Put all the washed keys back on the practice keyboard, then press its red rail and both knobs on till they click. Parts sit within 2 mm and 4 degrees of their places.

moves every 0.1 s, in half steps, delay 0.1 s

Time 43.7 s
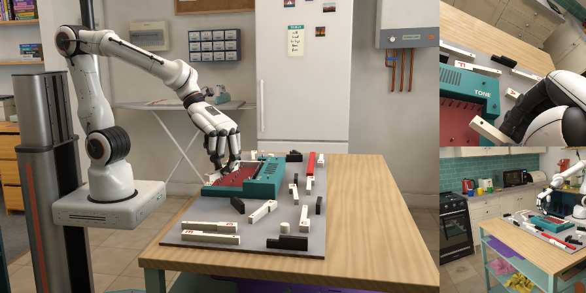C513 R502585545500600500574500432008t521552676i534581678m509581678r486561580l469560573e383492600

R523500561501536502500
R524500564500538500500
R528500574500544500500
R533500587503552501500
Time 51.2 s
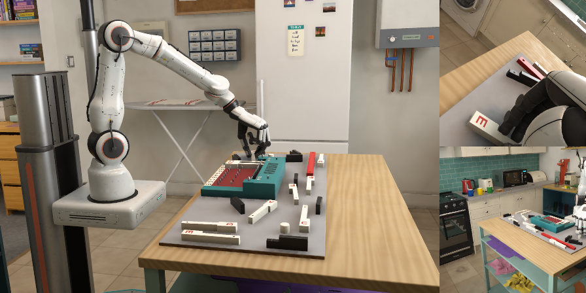C513 R531602647500600501600500495008t521552677i534581678m509582678r486557591l470556582e419489598

R499456494500498500500t501510497i499494498m499495498r500500496l501501497
R494432478500488500500r500500496l501501497
R491420464500476500500r499501496l500501497
R488438454500472500500r499501496l500501497
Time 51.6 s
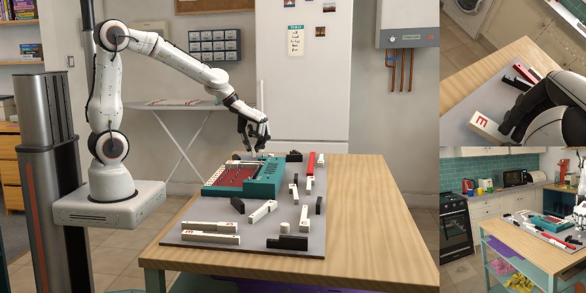C513 R530591644500600501600500501008t521552677i534581678m509582677r486557586l470557577e411488593

R490468453500470500500
R490482453501470502500r500501496l500501497
R492482452501470502500
R491486450500468500500
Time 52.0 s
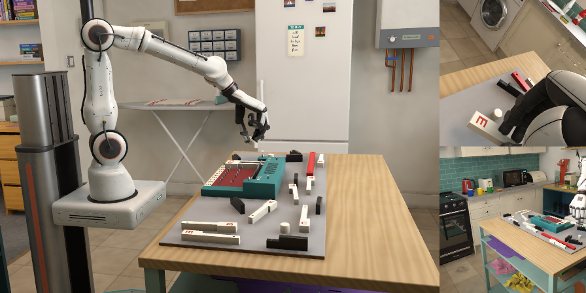C513 R528583635500600501597500524008t521552677i534581678m509582677r486558582l469559574e404488590

R489492451500470500500r500502498l500501499
R489498451500470500500
R489498451500470500500
R490498449499468503500r499502499
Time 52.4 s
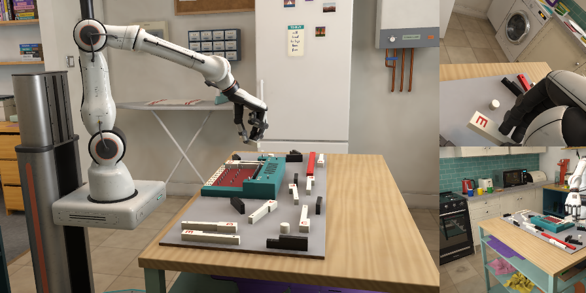C513 R526582624500600501589499546008t521552677i534581678m509582677r486560580l469560572e402488590

R489500444499464503500
R486500439500460500500
R485500437500458500500
R484502426499452503500
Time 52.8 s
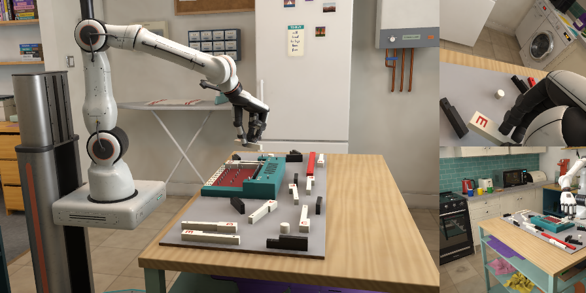C513 R523582612501600501572499569008t521552677i534581678m509582677r485561579l469560572e406488591

R484504417499446503500
R482510414499444503500
R481518417497446504500
R484528435498458505500
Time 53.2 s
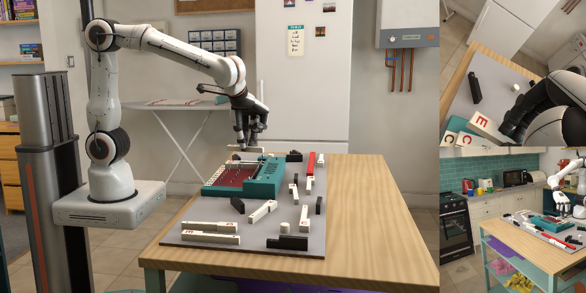C513 R520583595503600501539498592008t521552677i534581678m509582677r485561579l469560572e418489587

R491534464498476505500
R494524485
R497510495497498504500
hold
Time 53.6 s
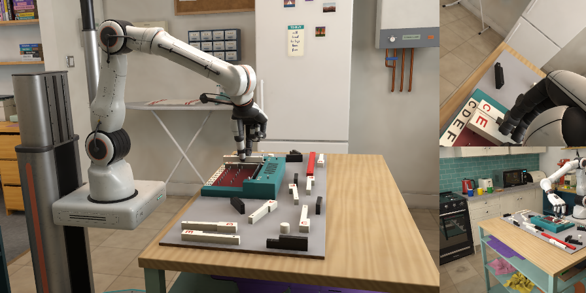C513 R519588588501600501524499597008t521552677i534581678m509582677r485561579l469560572e424490585

hold
R498502501498502505500
R500508500499504507500
R502514499500504504500
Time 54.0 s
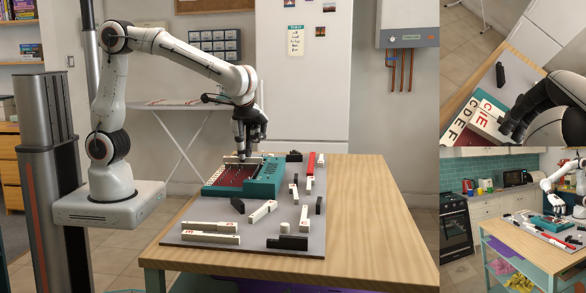C513 R519589588498600500525500597008t521552677i534581678m509582677r485561579l469560572e426490585

R499514498
R497514499
R499514498t501507498i499495499m500496499
R499508498t500502500i500498500m500499500
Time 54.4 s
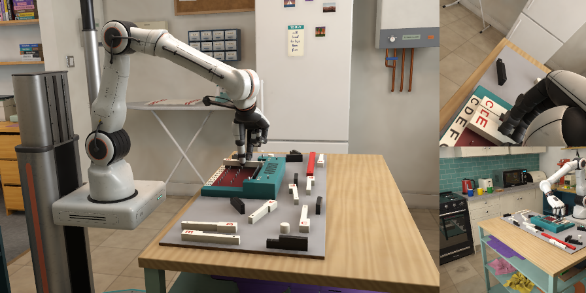C513 R519592588497600501526500596008t521552677i534581678m509582677r485561579l469560572e427491584

Rt500499500i500501500m500501500
Rt500499500i500502500
Rt500499499i500503499m500502499
Rt500498500i500503500m500503500
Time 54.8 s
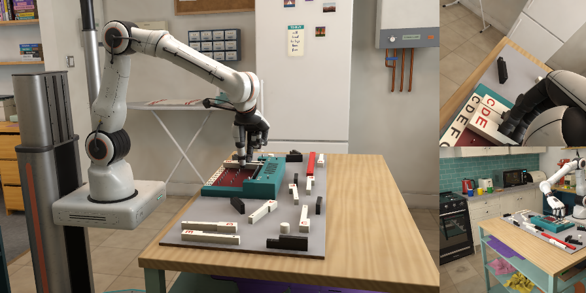C513 R519593588497600501526500596011t521550677i534583678m509583678r485561579l469560572e427491584

Rm500503500
Rt500497500i500502500m500501500r500498505l501497503
Rl500498504
Rl501496505
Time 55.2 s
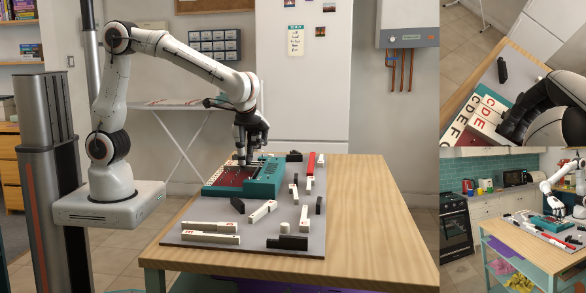C513 R519593588497600501526500596016t521548677i534585678m509586677r486560582l469558574e427491584

Ri499500500r500498508l501498507
Rt501500500l501500505
Rr500499507l501500504
R500496500t501499500i500502500m500502500l501500503
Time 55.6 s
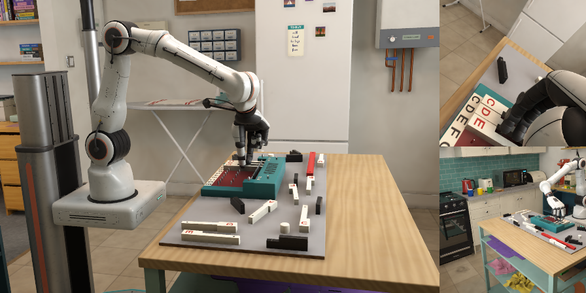C513 R519593588497600500526500596017t521547676i533586678m509586677r486557590l469556581e427491584

R502484495500504500500r500500503l500500502
R507472484500512500500l500500502
R522472462500528500500t500499500
R536478441499546498500
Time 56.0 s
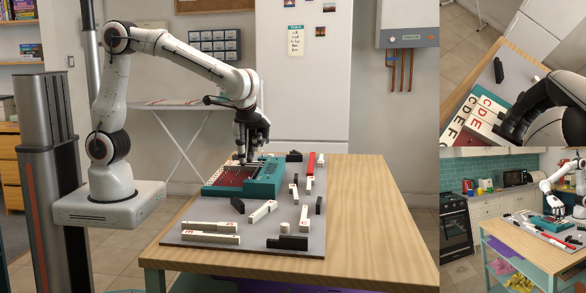C513 R521589586497600501533500594020t522546676i534588678m509588677r486557594l469556584e426491584

R545486424499556498500
R549490420499560498500
R549496420498562497500
R549498420497562495500
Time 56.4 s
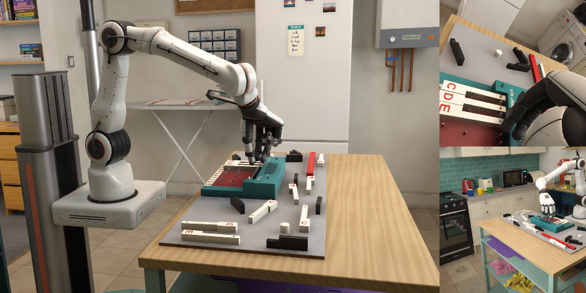C513 R531587569497600502570501572021t521546676i534588678m509588677r486557594l469556584e426491581

R547500421495562496500
R549500420495564496500
R549500420495562496500
R549504420494560497500
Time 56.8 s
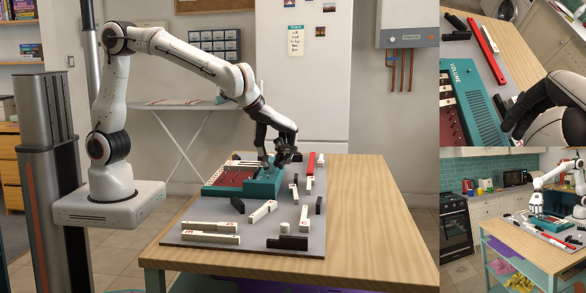C513 R543587552498600503595501531021t521546676i534588678m509588677r486557594l469556584e428492579

R547514428494556497500
R538524442494548497500
R524528461494532497500
R511530482495516496500
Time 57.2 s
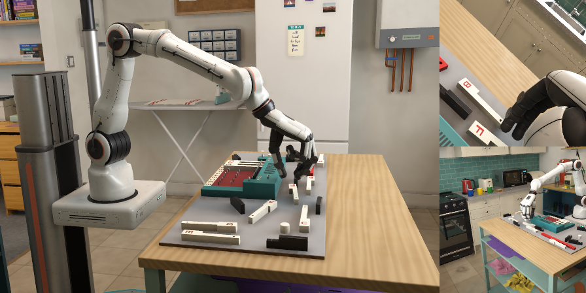C513 R552591537499600502600501492021t521546676i534588678m509588677r486557594l469556584e434493577

R501520497
R498506501
hold
hold
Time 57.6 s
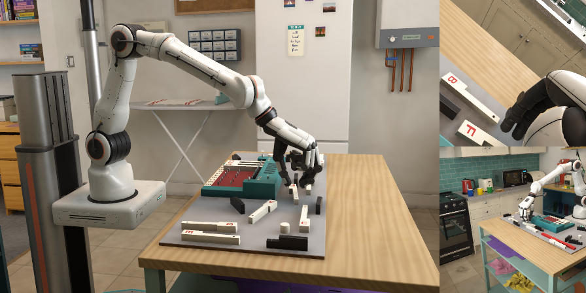C513 R553594536500600500599500488021t521545676i534588678m509588677r486557594l469556584e434494577

hold
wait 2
R497498502
hold
R498498501
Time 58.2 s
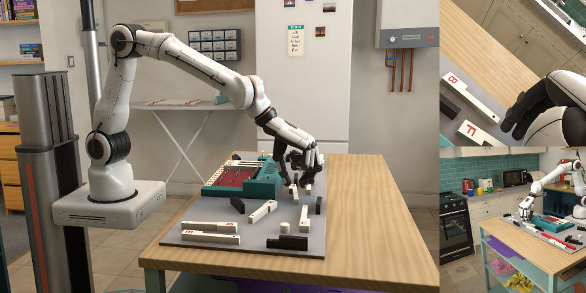C513 R553594536501600500599499489021t521545676i534588678m509588677r486557594l469556584e434493577

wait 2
R498512501
R499528503501500502500
R499532503
R498524501t500502500i500498500m500498500
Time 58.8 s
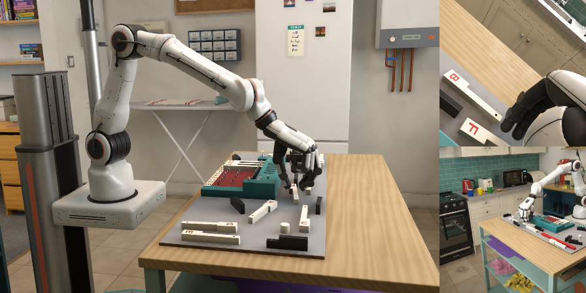C513 R553599536499600500599501489021t521545676i534588678m509588677r486557594l469556584e436494576

R497514499t500505500i500496500m500496500
R499504498i500496500
Rt500504500i500495500m500496500
R498498501t500504500i500495500m500496500
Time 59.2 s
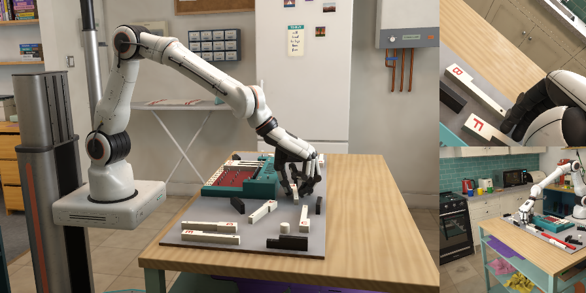C513 R553602536499600501599501489013t522550677i534584678m509584677r486557594l469556584e437495576

Rt500504500i500495500m500496500
Rt499500500i500499500m500501500
Rt500504498i499498499m500499499r500500499l501500499
R498496501t501508497i499497498m500498498r500500496l501500497
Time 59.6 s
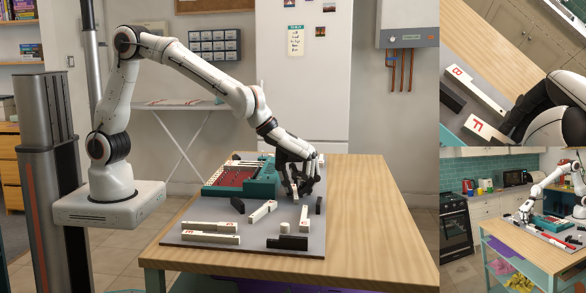C513 R553602536500600500599500489010t521550677i534581678m509582678r486557594l469556584e437495576

R498476501t501511497i499495498m500496498l501501496
R497452502t501509497r500500496l501501496
R490428510499492498500r500500496l501501496
R480420525500478500500r500500496
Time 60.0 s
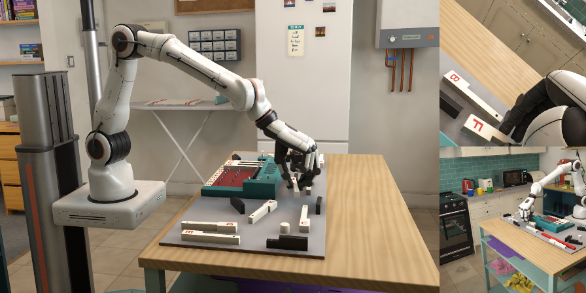C513 R553593537500600500600500491008t521552676i534581678m509582677r486557589l470557579e433493578

R465442545500462500500t501508498r500501496l500501497
R456476561501448502500r500501496l500501497
R449496572501438502500
R443500578503432501500r500501496l500501497
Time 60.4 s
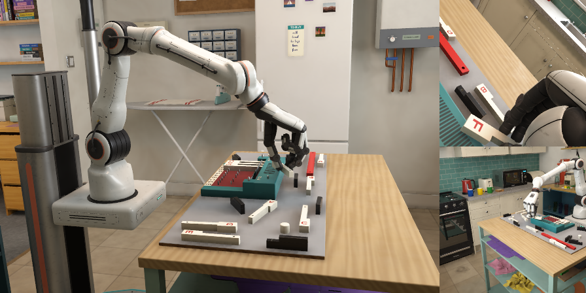C513 R544585550500600498596500528008t521552676i534581678m509582677r486558584l470558575e426491581

R443498578504432503500
R441500579504432503500
R441500579504432503500r499502498l500501498
R442502581505432504500
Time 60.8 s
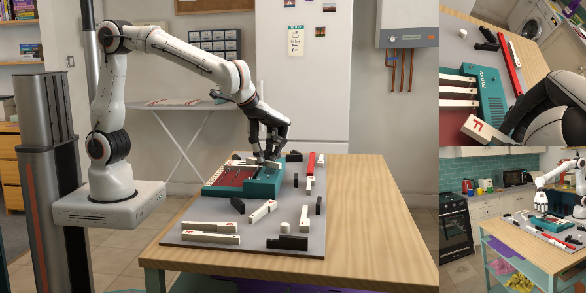C513 R531585567502600498569500572008t521552676i534581678m509582677r486559581l469559573e423490583

R445502579503434505500
R448506575503436505500
R459510557505450504500
R472516536505468504500
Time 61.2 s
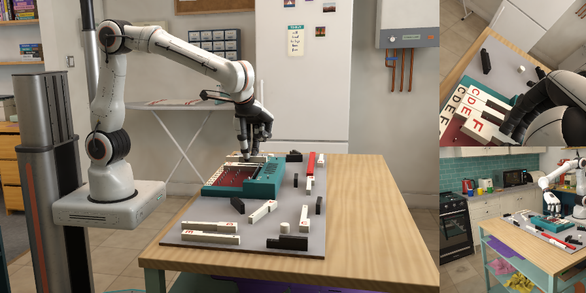C513 R521586582502600499531501595008t521552676i534581678m509582677r486560580l469560572e423490584

R485514518502484503500
R492506507502494503500
R497500502
hold
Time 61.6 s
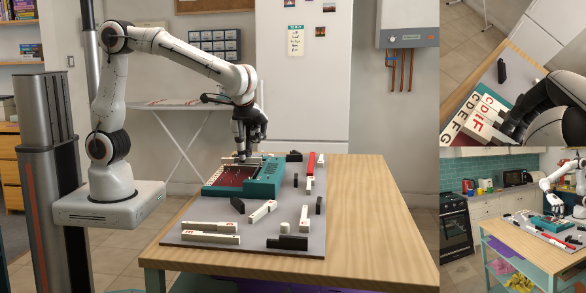C513 R519588585500600500524500597008t521552676i534581678m509582677r486560580l469560572e425490584

hold
R502502499504502503500
R503506498507506505500
R503510496506504506500
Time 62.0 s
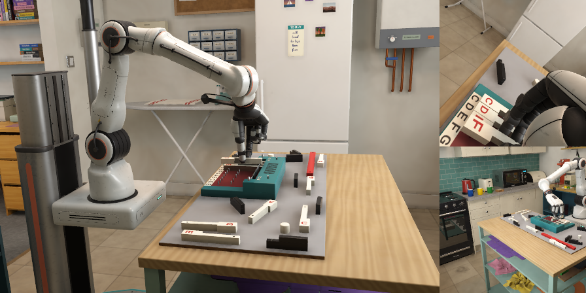C513 R519589585498600502526498597008t521552676i534581678m509582677r486560580l469560572e427491583

R501514497502502503500
R500516500
R498514501t501507498r500501499
R500508500t501503499i500498499m500498499
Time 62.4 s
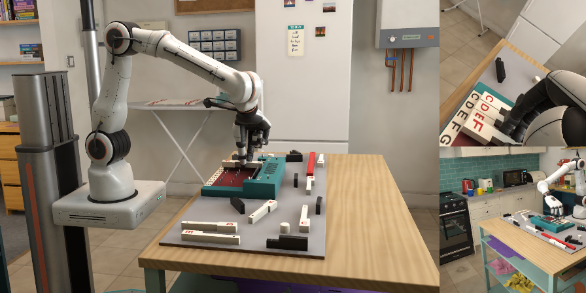C513 R519592585496600503527498596008t521552676i534581678m509582677r486560580l469560572e429491582

Rt500499500i500501500m500501500r500499500
Rr500499500
R497500499t500499500i500502500m500503500
Rt500498500i500503500m500503500
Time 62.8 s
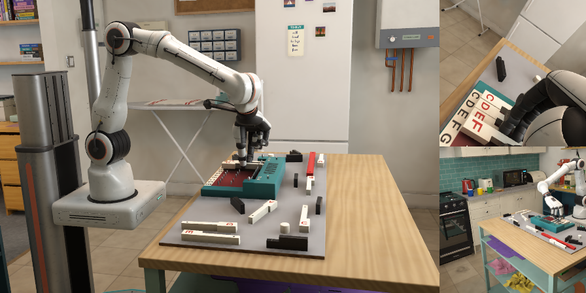C513 R519593585497600503526498596011t522550676i534582678m509583677r486560580l469560572e429491582

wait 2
Ri500502501m500501501
Rm500501501
hold
Rm500502501l499500500
hold
Ri500502500
R500488500500502500500t500493500i500509500m500509501r500500504l501498503
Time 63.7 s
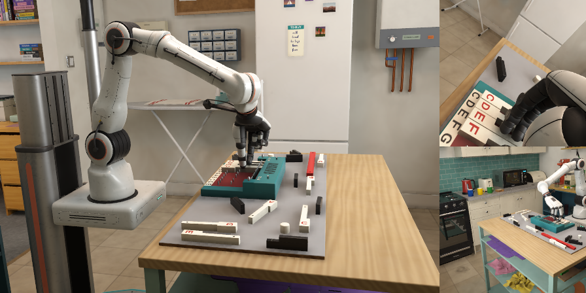C513 R519592585497600503527498596015t522548676i534585678m509585677r486560579l467560572e429491582

R505472502500504500500t500491500i500513500m500513501r500499505l501499503
R524460507500518500500i500508500m500508500r500498510l501498506
R547458515499538498500t500496500i500502500m500502500l502496505
R565468521499552498500m500498500r500500505l502498507
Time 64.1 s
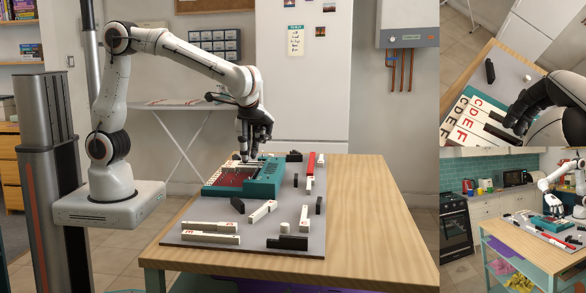C513 R525585587497600504541498591034t522540676i534595678m509596678r486558589l469557578e427491584

R575480524498558497500r500500503l501501504
R581490526498562497500r500500503l500501504
R579494527497562495500
R573496523497558495500r500499502
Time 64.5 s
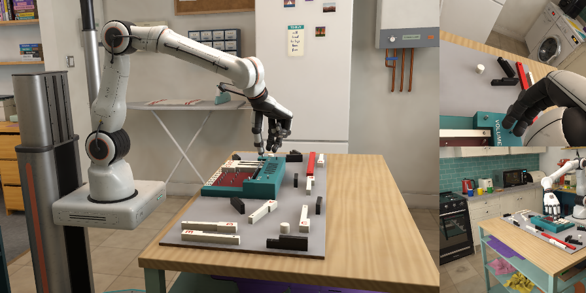C513 R543583592497600503577500563034t521539676i534594678m509594678r486558592l469556583e427491586

R566496520497554495500l501499501
R564498519496550493500
R556498519496544493500
R552500519497540495500
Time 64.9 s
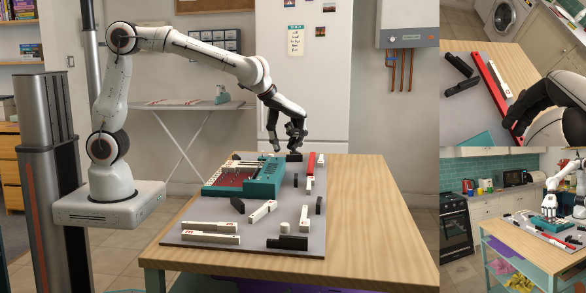C513 R557583596498600502595501530034t521539676i534594678m509594678r486557594l470555584e430491589

R551500517498540497500
R551504517496540497500
R551508517496540497500
R551514517496538497500
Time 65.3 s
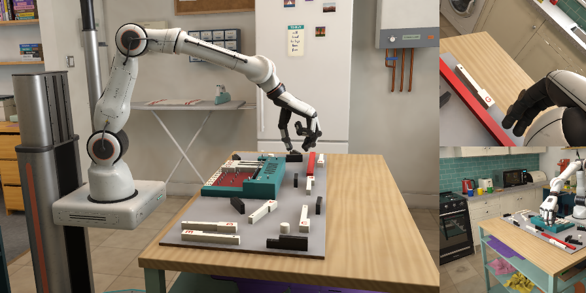C513 R569584600499600502600501500034t521539676i534594678m509594678r486557594l470555584e437494591

R550530516498536497500
R542544513498532497500
R524546507496522497500
R506538503
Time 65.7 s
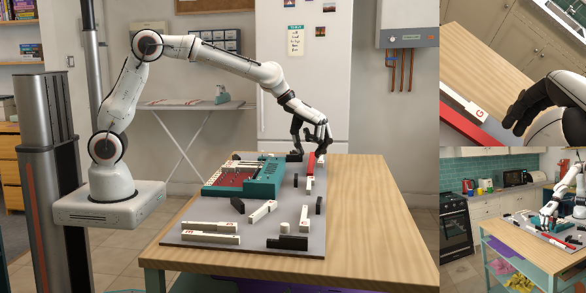C513 R578592602499600501597501476034t521539676i534594678m509594678r486557594l470555584e447498595

R497520499
R497506499
hold
hold
